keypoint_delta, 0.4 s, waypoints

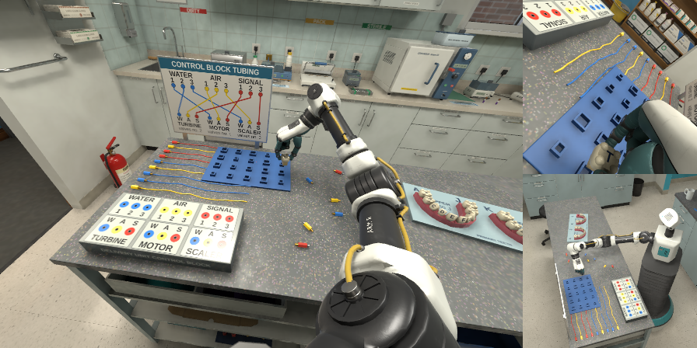R 114 407 602, 0 100 0, -100 0 -6, 13, tips 15 28 124, 16 67 125, 7 45 63, -10 42 56, -22 42 51. Base. Head -46 35. Camera 1385, 4 63 77, 100 -7 0

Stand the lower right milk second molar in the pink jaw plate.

R501500501488501498514501500t501515496i502486496m500500500r500500500l501499500 B476474479
